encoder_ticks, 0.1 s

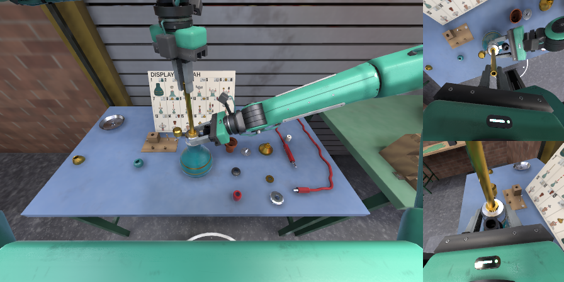R joints 117 30 -129 121 -125 -9 42, 479 59 186, 5 90 -42, 100 -6 0, 53. L joints 130 27 -99 102 -53 92 41, 478 67 367, 0 -1 -100, -53 -85 1, 15. Torso joints 474. Base. Head 0 48. Camera 132 0 543, 67 0 -74, 0 -100 0
3384,2392,585,3423,626,1946,2524,53,3530,2357,920,3207,1444,3100,2510,15,474,0,0,2048,2048,2594

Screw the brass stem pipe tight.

3387,2381,574,3421,626,1948,2529,44,3520,2359,931,3202,1442,3101,2414,0,473,0,0,2048,2048,2594
